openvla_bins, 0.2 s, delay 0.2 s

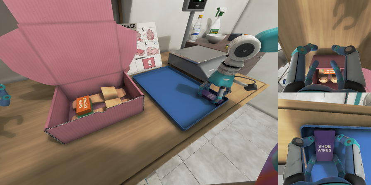R 339 15 444, 0 76 65, -97 -15 17, 64, tips 0 -39 123, 39 0 123, 0 39 123, -39 0 123. L -359 46 213, 0 75 66, -95 -20 24, 52, tips 0 33 123, 33 0 123, 0 -33 123, -33 0 123. Base. Head -29 41. Camera 321, 0 -75 -66

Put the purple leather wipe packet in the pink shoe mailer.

128 124 125 128 128 128 93 128 128 128 128 128 128 128 128 128 128 128 128 128 128 128 128 128 128 106 128 128 128 128 128 128 128 128 128 128 128 128 128 128 128 128 128
